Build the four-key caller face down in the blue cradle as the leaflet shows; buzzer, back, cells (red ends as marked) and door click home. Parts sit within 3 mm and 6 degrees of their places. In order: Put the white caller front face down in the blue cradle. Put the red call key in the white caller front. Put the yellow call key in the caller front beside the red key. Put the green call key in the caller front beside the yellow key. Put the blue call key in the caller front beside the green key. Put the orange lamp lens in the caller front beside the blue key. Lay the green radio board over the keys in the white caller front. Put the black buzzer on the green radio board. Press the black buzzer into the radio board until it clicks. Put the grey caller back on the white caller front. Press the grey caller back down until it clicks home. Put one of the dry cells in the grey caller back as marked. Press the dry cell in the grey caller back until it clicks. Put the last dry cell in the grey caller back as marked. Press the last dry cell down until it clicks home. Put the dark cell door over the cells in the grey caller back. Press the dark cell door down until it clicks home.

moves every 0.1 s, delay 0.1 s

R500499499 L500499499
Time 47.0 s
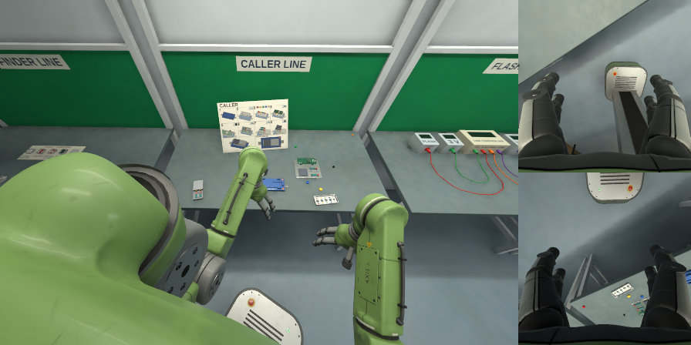C551 R559654294500600500415500552126t518426647i518574647m482574647r482426647e544615223 L490662340500600500585500448126t518574647i518426647m482426647r482574647e460619272

hold
Re500499500 Le501506501
R499500499 L499500499
R500500499
R500499499
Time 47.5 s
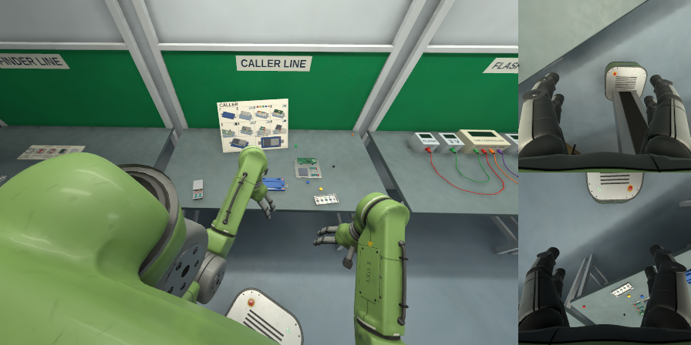C551 R559653294500600500415500552126t518426647i518574647m482574647r482426647e544614223 L490661340500600500585500448126t518574647i518426647m482426647r482574647e461620272

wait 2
L500499499
hold
L504499504
L509499511
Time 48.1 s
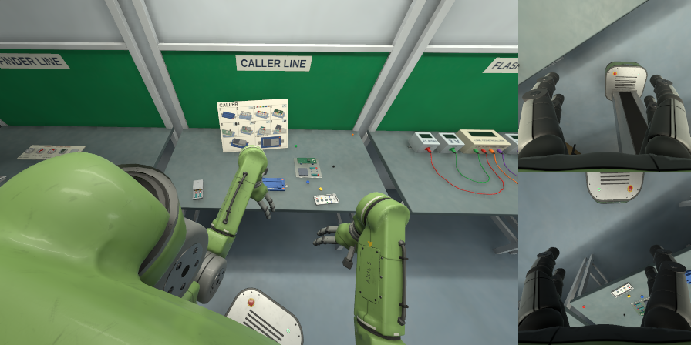C551 R559653294500600500415500552126t518426647i518574647m482574647r482426647e544614223 L490661340500600500585500448126t518574647i518426647m482426647r482574647e461620272

L516499524
L521500537
L513500549501498500500e517490543
L496499556501494500500e512489545
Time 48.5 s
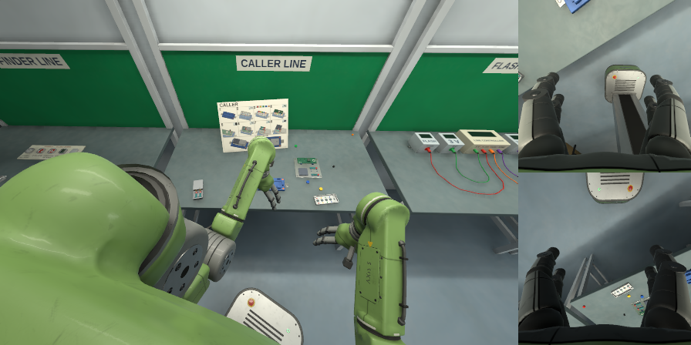C551 R559653294500600500415500552126t518426647i518574647m482574647r482426647e544614223 L497661352500600499585500448126t518574647i518426647m482426647r482574647e465619283

L473499552501489499500e503492538
L453499541501485499500e492497528
L440498530502483500500e485499518
L434498522502482500500e482500513
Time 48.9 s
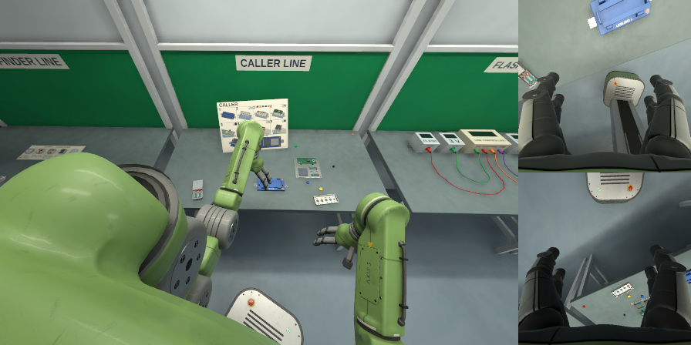C551 R559653294500600500415500552126t518426647i518574647m482574647r482426647e544614222 L484661372500600499593499463126t518574647i518426647m482426647r482574647e467615298

L432499514501482500500e480500510
L432500509501482501500e479500507
Re500499501 L432499503501482501500e479501504
L432499497501482501500e479500501
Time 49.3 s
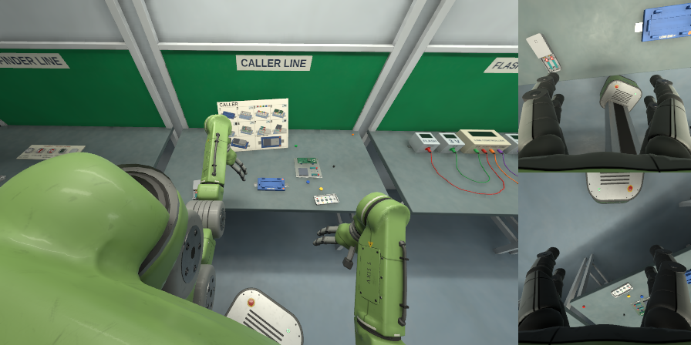C551 R559653294500600500415500552126t518426647i518574647m482574647r482426647e545614222 L457661378500600500599500487126t518574647i518426647m482426647r482574647e459614303

L432499490500482501500e479500498
L433499484500482501500e479500495
L435499478500483501500e480502492
L437499473501483501500e481502490
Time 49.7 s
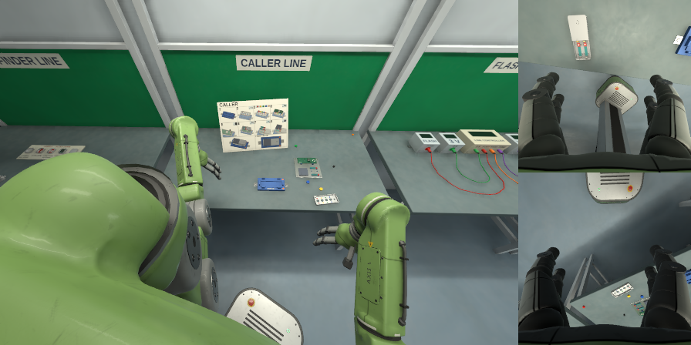C551 R559653294500600500415500552126t518426647i518574647m482574647r482426647e544614222 L432661375501600500600499510126t518574647i518426647m482426647r482574647e450614302

L440499468500482501500e483502487
L442499464500482501500e484501486
L446498459500482501500e486501484
L450498454500482501500e489501482
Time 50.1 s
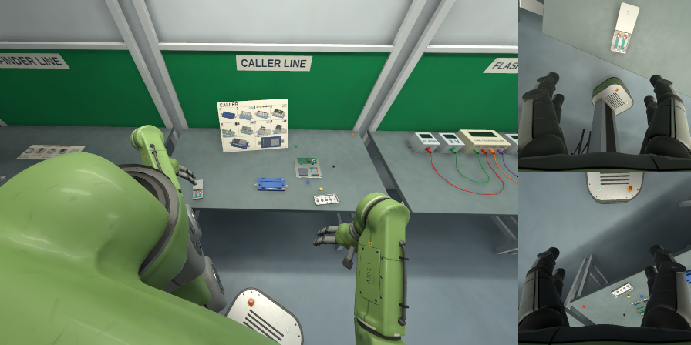C551 R559653294500600499415500552126t518426647i518574647m482574647r482426647e545614222 L407661363501600500594499535126t518574647i518426647m482426647r482574647e443615297

L454498450500482501500e491502480
L458498446499482501500e493502480
L463497444499482501500e495502480
L467498444499483501500
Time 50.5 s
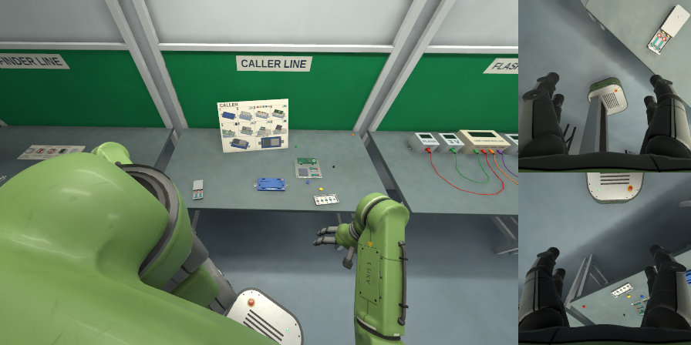C551 R559654294500600500415500552126t518426647i518574647m482574647r482426647e545614222 L387661343500600501582499558126t518574647i518426647m482426647r482574647e439616289

L472498449500484500500
L477498457500486500500
L484498467499490501500
L489499476499493501500
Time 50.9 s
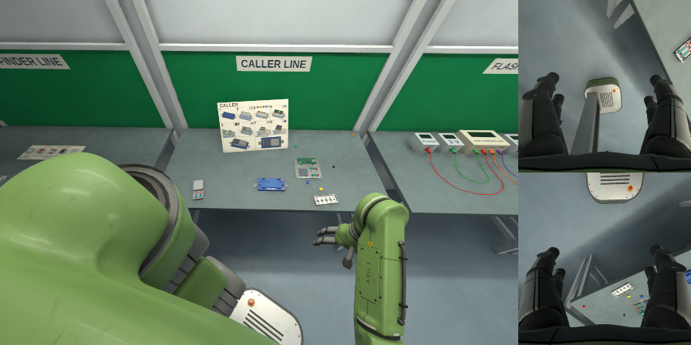C551 R559654294500600500415500552126t518426647i518574647m482574647r482426647e545614223 L375660323501600501566499575126t518574647i518426647m482426647r482574647e438616282

L494499487499496500500
L498499495
L500499499
hold
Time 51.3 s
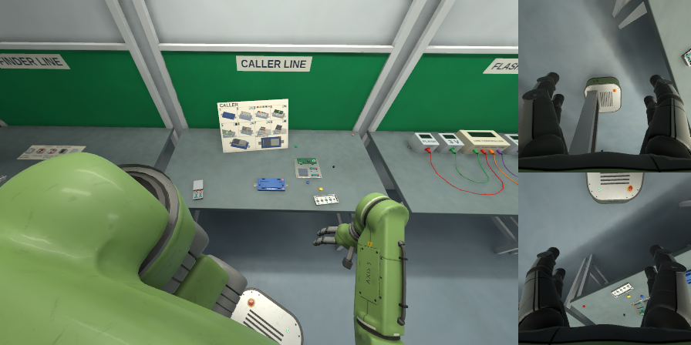C551 R559654294500600500415500552126t518426647i518574647m482574647r482426647e545614223 L372660317500600500561500579126t518574647i518426647m482426647r482574647e437615280

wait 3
L501498498
hold
L501499498
hold
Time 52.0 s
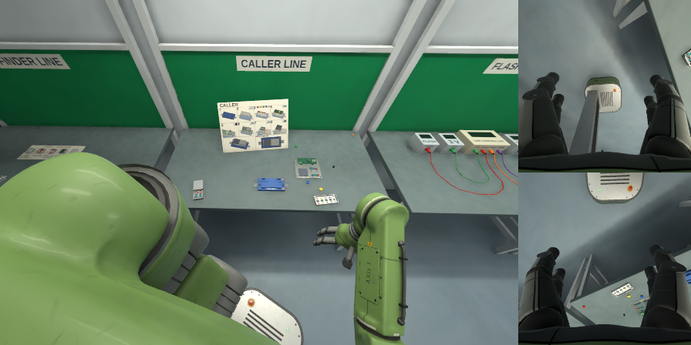C551 R559654294500600500415500552126t518426647i518574647m482574647r482426647e545614223 L372660316500600500561500579126t518574647i518426647m482426647r482574647e437615280

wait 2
R501504499e500506501 L501503499e500508500
R501511499e500513501 L501511499e500515500
R500519499e500520500 L501519499e500521500
R500524499e500524500 L500523500e500524500
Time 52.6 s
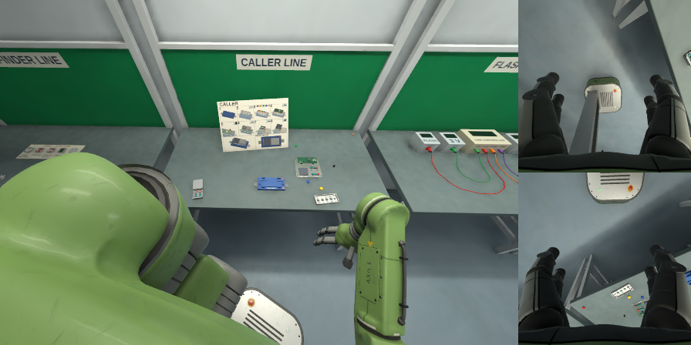C551 R559653294500600500415500552126t518426647i518574647m482574647r482426647e545614223 L372660316500600500561500579126t518574647i518426647m482426647r482574647e437615280

R501529499e500528500 L500528499e501528500
R501530499e500529500 L500530499e501528499
R501528499e500527500 L501527499e501526499
R500524499e500525500 L501524499e501525500
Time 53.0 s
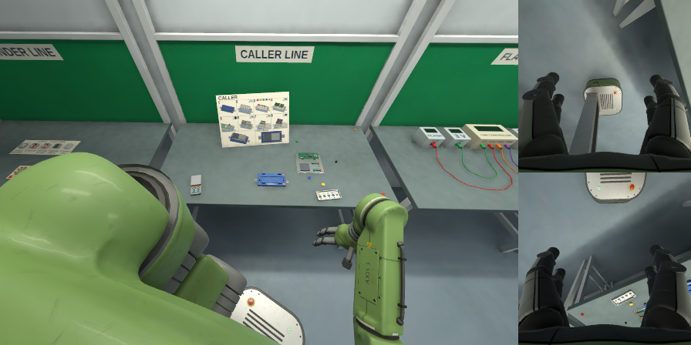C551 R559655294500600499415500552126t518426647i518574647m482574647r482426647e545615223 L372661316500600500561500579126t518574647i518426647m482426647r482574647e437616280

R501523499e500524500 L501523499e501524500
R501523499e500524500 L501523499e501524500
R501523499e500523500 L501522499e501523500
R500519499e500520500 L500519499e500521500
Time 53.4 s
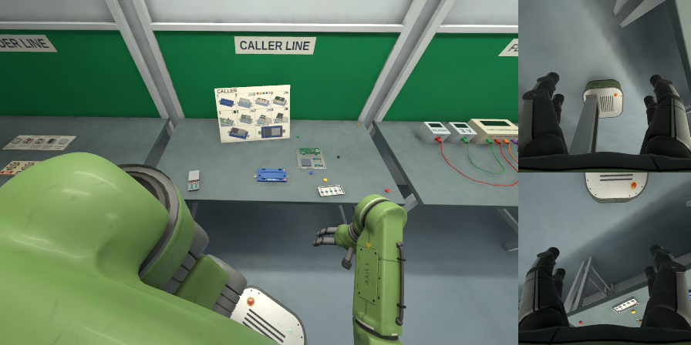C551 R559655294500600500415500552126t518426647i518574647m482574647r482426647e545617223 L372662316500600500561500579126t518574647i518426647m482426647r482574647e437618280

R500513499e501516501 L500513499e499517501
Re500509501
hold
R501500499
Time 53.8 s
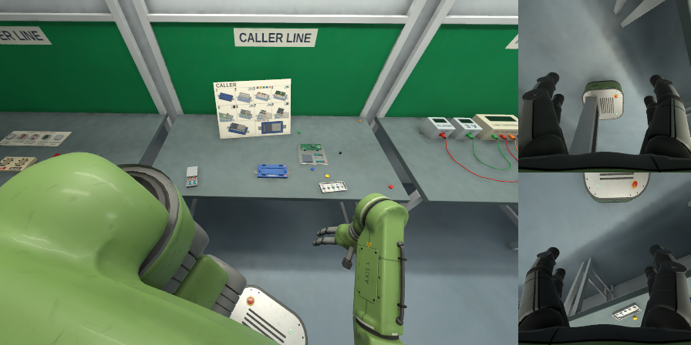C551 R559654294500600500415500552126t518426647i518574647m482574647r482426647e545615223 L372660316500600500561500579126t518574647i518426647m482426647r482574647e437616280

hold
hold
B501500501
B506497507
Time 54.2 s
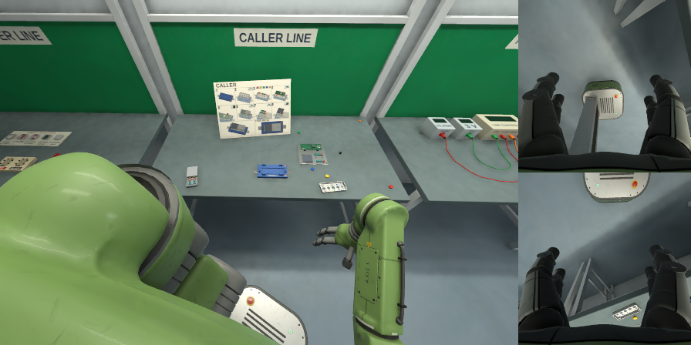C551 R559654294500600500415500552126t518426647i518574647m482574647r482426647e545616223 L372661316500600500561500579126t518574647i518426647m482426647r482574647e437616280

B515492518
B527486533
B538481546
B548477556
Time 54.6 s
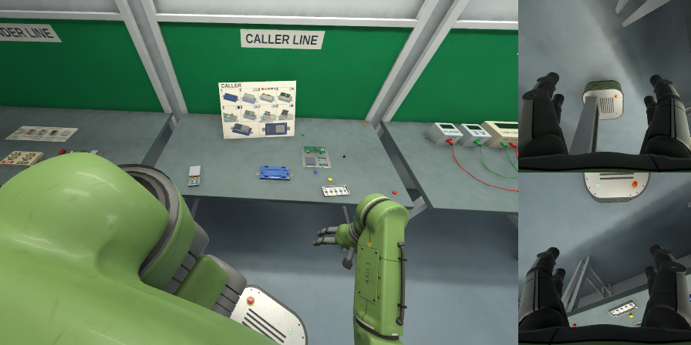C551 R560654295501600500415500552126t518426647i518574647m482574647r482426647e548616226 L373661317501600500561500579126t518574647i518426647m482426647r482574647e440617282

B554475563
B559473569
B561472573
B562472573
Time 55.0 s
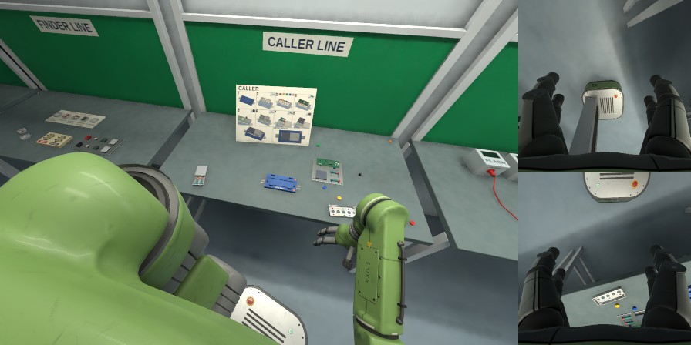C551 R559654295500600500415500552126t518426647i518574647m482574647r482426647e544616224 L372660317500600500561500579126t518574647i518426647m482426647r482574647e436616281

B558474569
B553476563
B546479555
B537482545
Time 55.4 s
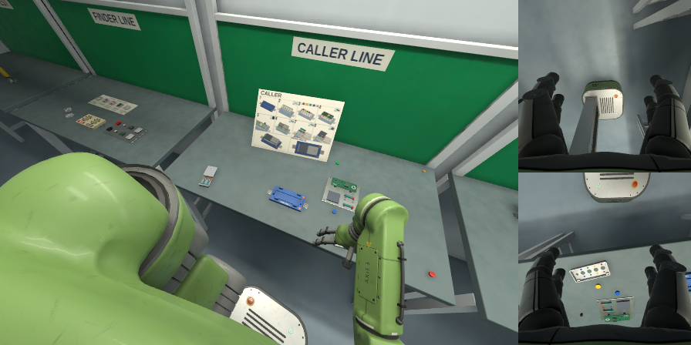C551 R559654294500600499415500552126t518426647i518574647m482574647r482426647e544616223 L371660316500600500561500579126t518574647i518426647m482426647r482574647e436616280

B526487532
B515492518
hold
hold
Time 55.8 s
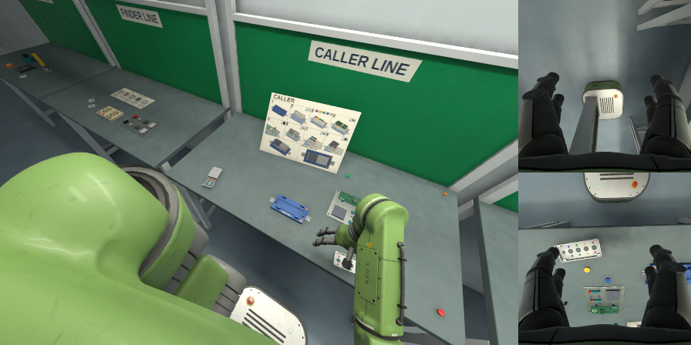C551 R558654294500600499415500552126t518426647i518574647m482574647r482426647e543616222 L371660316500600500561500579126t518574647i518426647m482426647r482574647e435616279

hold
hold
hold
hold
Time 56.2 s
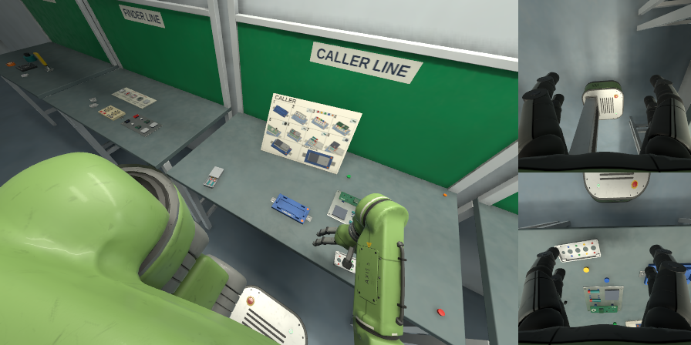C551 R559654295500600500415500552126t518426647i518574647m482574647r482426647e546616224 L372661317500600500561500579126t518574647i518426647m482426647r482574647e438616281

hold
hold
hold
hold
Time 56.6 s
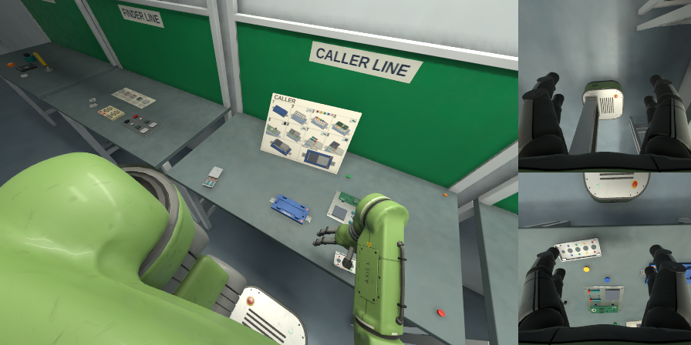C551 R559654294500600499415500552126t518426647i518574647m482574647r482426647e545616223 L372661316500600500561500579126t518574647i518426647m482426647r482574647e437616280

hold
hold
hold
hold
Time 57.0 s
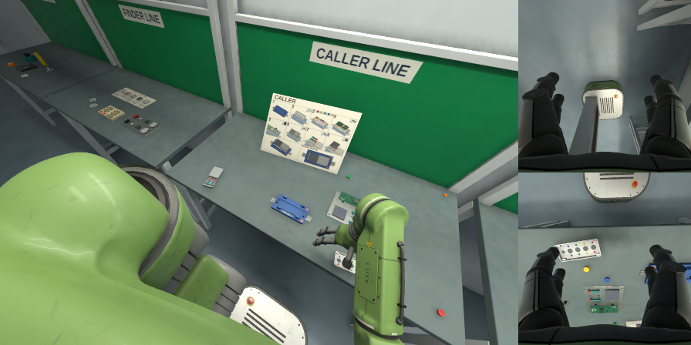C551 R559654294500600500415500552126t518426647i518574647m482574647r482426647e545616223 L372661316500600500561500579126t518574647i518426647m482426647r482574647e437616280

hold
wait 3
R503500499500496500500t500502500i500498500m500498500r500502500
R506501498500490500500t500508500i500492500m500492500r500508500e500502500
R508502497500483500500t500512500i500488500m500488500r500512500e501502499
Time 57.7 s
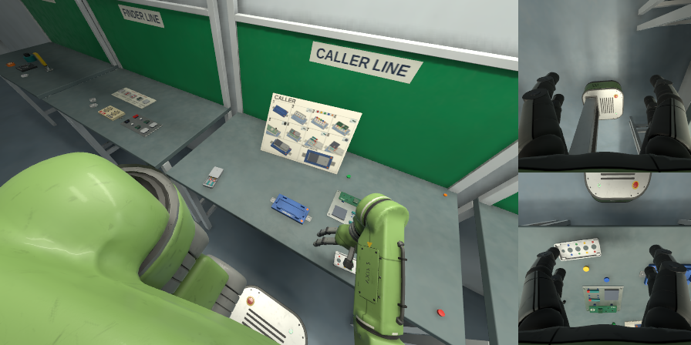C551 R559654294500600500414500551126t518427647i518573647m482573647r482427647e545616223 L372661316500600500561500579126t518574647i518426647m482426647r482574647e437616280

R510503496500478500500t500511500i500489500m500489500r500511500e501502499
R512503496500474500500t500508499i500489499m500489499r500511499e501501498
R513504495500472500500t500505500i500489500m500489500r500511500e501504499 Le500499500
R513504495500471500500t500505500i500489500m500489500r500511500e501503499
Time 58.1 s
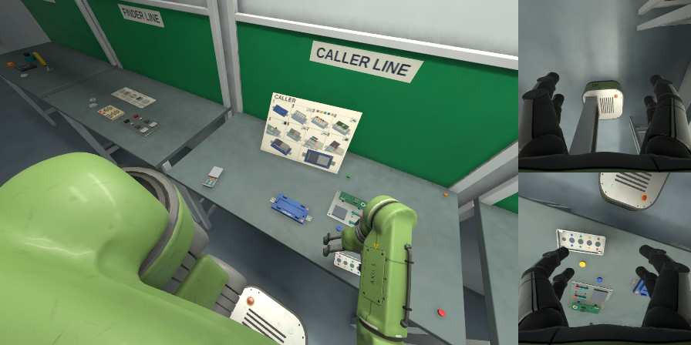C551 R564655293500600499402500518099t518442647i518557647m482557647r482443647e545616223 L372660316500600500561500579126t518574647i518426647m482426647r482574647e437616280

R513504496501470500500t500506500i500488499m500488499r500512499e501501498
R513504496501470500500t500508500i500489495m500489495r500511495e501502499 Le500499500
R513504496500471500500t500508500i500488489m500488489r500512489e501501499
R513505496500471499500t500509499i500494493m500494493r500506493e501502500
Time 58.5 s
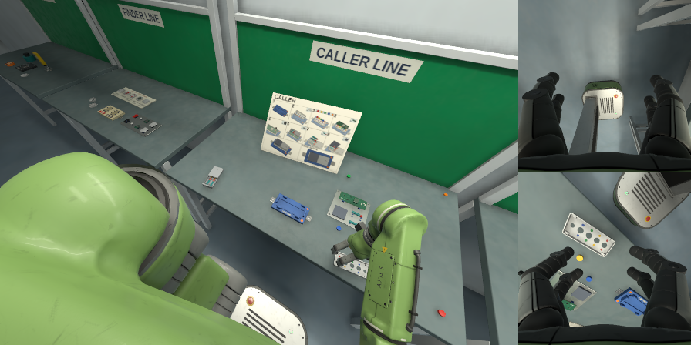C551 R569657292500600500403500476076t518450647i518542644m482542644r482458644e545617222 L372660316500600500561500579126t518574647i518426647m482426647r482574647e437615280

R512505496500471499500t500509495i500497494m500497494r500503494e501503499 Le500499500
R512507495500471500500t500509492i500499498m500499498r500501498
R511507496500470500500t500508496i500495499m500495499r500505499
R510508496500471500500t500516498i500480493m500480493r500520493
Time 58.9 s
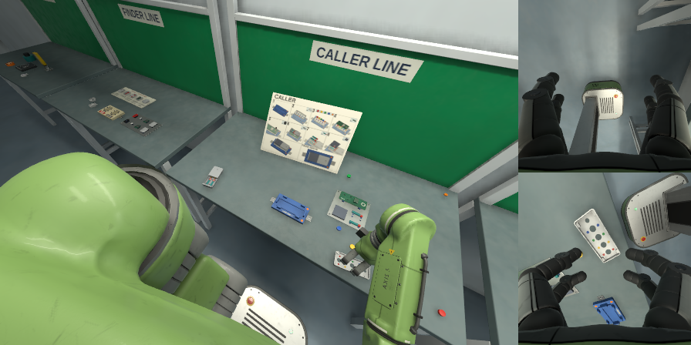C551 R573659290500600500418500442060t518460642i518536636m482536636r482464636e546617222 L372660316500600500561500579126t518574647i518426647m482426647r482574647e437615280

R509508497501472500500t500500499i500501500m500501500r500499500
R507509497500476500500t500501497i500499500m500499500r500501500
R504508498500480500500t500494496i500511503m500511503r500489503
R502507499500486500500i500506501m500506501r500494501
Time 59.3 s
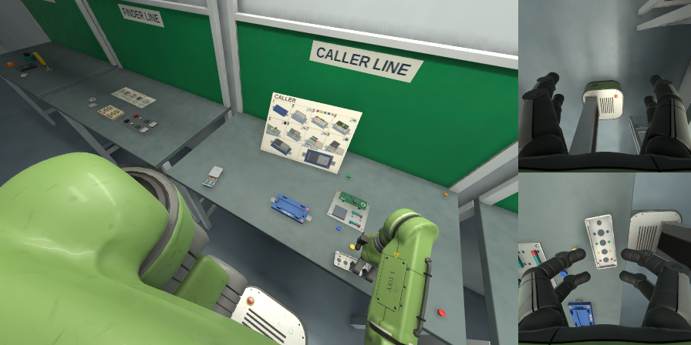C551 R577662289500600500447500415047t518467639i518530635m482530635r482470635e546617221 L372660316500600500561500579126t518574647i518426647m482426647r482574647e437615280

R501506499501492500500
hold
R501501499
R501500499500500500500
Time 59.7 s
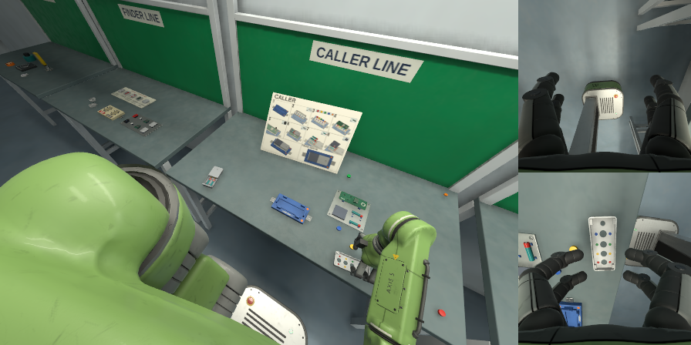C551 R577665289499600500460500409055t518464636i518535636m482535636r482465636e546618221 L372660316500600500561500579126t518574647i518426647m482426647r482574647e437615280

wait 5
R501499498
hold
hold
hold
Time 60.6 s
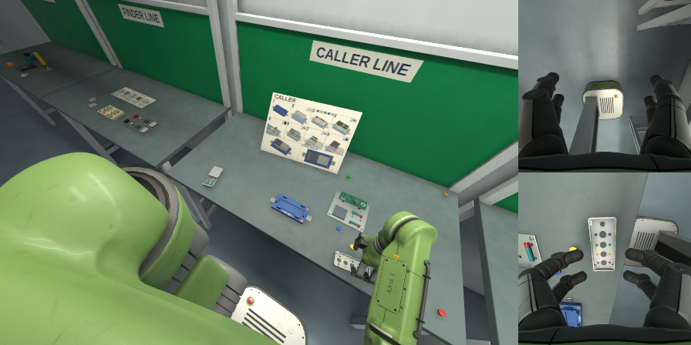C551 R578665289499600500460500409055t518464636i518536636m482536636r482464636e545617221 L372660316500600500561500579126t518574647i518426647m482426647r482574647e437615280

R501507500
R501515500
R501521500
R501523500
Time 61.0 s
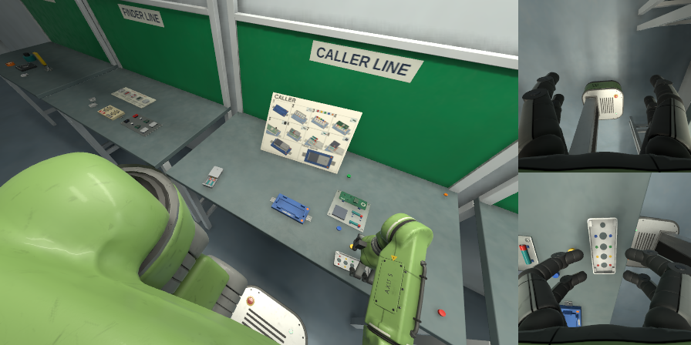C551 R578669289499600500460500409055t518464636i518536636m482536636r482464636e546619221 L372660316500600500561500579126t518574647i518426647m482426647r482574647e437615280

R501524500
R501523499500500499500
R501519499
R500515499
